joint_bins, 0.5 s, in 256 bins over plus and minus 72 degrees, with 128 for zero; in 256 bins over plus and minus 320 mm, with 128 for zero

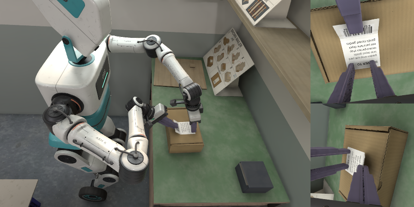R joints 89 31 -104 131 -150 85 10, 487 -64 99, 76 11 -64, -63 -8 -77, 0. L joints 102 -8 -110 53 -78 75 67, 580 -53 92, 21 3 -98, -13 99 0, 35. Torso joints 307. Base. Camera 372 -629 897, 1 66 -75, 100 6 6

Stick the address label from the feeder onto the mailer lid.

130 128 130 130 134 129 127 29 128 128 128 128 128 128 128 69 128 128 128 128
